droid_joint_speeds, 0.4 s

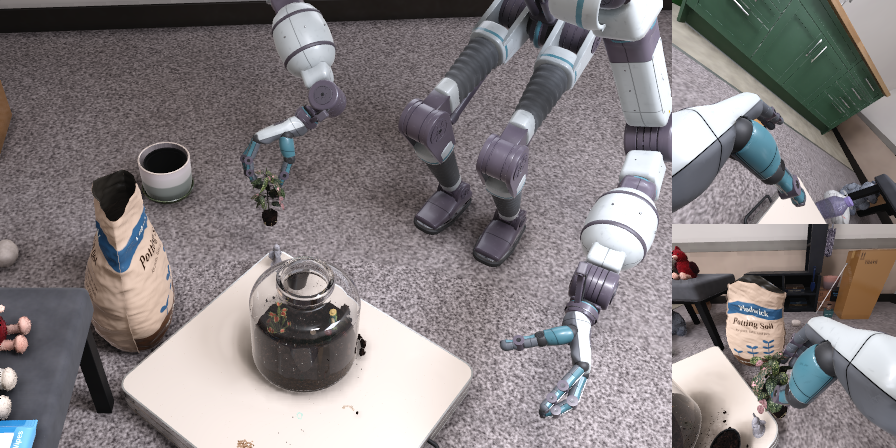R joints 35 69 -57 124 149 73 -22, 493 -372 314, 52 20 -83, 50 -86 11, 45, tips 22 24 153, 30 88 154, 6 90 155. L joints 17 19 12 105 20 -7 87, 644 425 361, 82 -51 -27, -50 -86 8, 119, tips 21 14 152, 30 -130 154, 6 -130 154. Torso joints 130. Camera 1518 578 1526, -58 -41 -70, -61 79 4

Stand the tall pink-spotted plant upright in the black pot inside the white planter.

[-0.06, 0.27, 0.05, -0.28, 0.06, -0.31, 0.42, 0.75, 0.000, 0.000, 0.000, 0.000, 0.000, 0.000, 0.000, 0.000, 0.000, 0.00, 0.00, 0.00, 0.00, 0.00, 0.00, 0.00, 0.00, 0.000, 0.000, 0.000, 0.000, 0.000, 0.000, 0.000, 0.000, 0.000, 0.000]
